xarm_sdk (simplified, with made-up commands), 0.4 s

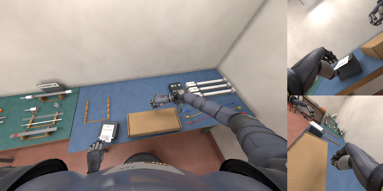R 488 -75 910, 0 34 -94, 9 94 34, 0, tips 15 41 125, 21 51 126, 4 50 125, -13 51 122, -27 53 110. L 239 252 875, 78 3 -62, -62 -2 -79, 27, tips 15 -27 124, 21 -68 126, 4 -68 125, -12 -68 122, -28 -70 109. Base. Head 0 56. Camera 121 0 1592, 57 0 -82, 0 -100 0
right.set_servo_cartesian([488.3, -75.1, 910.3, 160.2, -1.8, 175.3])
right.set_gripper_position(0)
right.move_thumb(14.8, 40.8, 124.6)
right.move_index(21.1, 51.3, 126.0)
right.move_middle(4.1, 50.2, 125.3)
right.move_ring(-12.5, 51.3, 121.9)
right.move_little(-27.5, 52.6, 109.6)
left.set_servo_cartesian([238.8, 252.2, 874.9, -128.3, -0.1, -87.8])
left.set_gripper_position(235)
left.move_thumb(14.9, -26.6, 124.0)
left.move_index(20.9, -68.0, 125.6)
left.move_middle(4.2, -68.3, 125.0)
left.move_ring(-12.2, -68.4, 121.6)
left.move_little(-27.9, -70.3, 109.4)
base.move(0.0, 0.0, 0.0)
head.move(0.0, 55.6)

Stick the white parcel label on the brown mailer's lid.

right.set_servo_cartesian([488.6, -75.1, 910.1, 160.2, -1.8, 175.3])
right.move_thumb(15.8, 45.1, 123.3)
right.move_index(20.9, 47.5, 124.6)
right.move_middle(4.1, 49.2, 124.7)
right.move_ring(-12.5, 51.2, 121.9)
right.move_little(-27.5, 53.4, 109.6)
left.set_servo_cartesian([263.5, 250.6, 859.5, -128.3, 0.0, -87.8])
left.set_gripper_position(166)
left.move_thumb(15.3, -30.9, 123.7)
left.move_index(20.9, -62.8, 125.2)
left.move_middle(3.9, -64.3, 125.0)
left.move_ring(-12.1, -63.4, 121.6)
left.move_little(-28.0, -65.4, 109.5)
base.move(0.1, 0.0, 0.0)
head.move(0.1, 55.5)
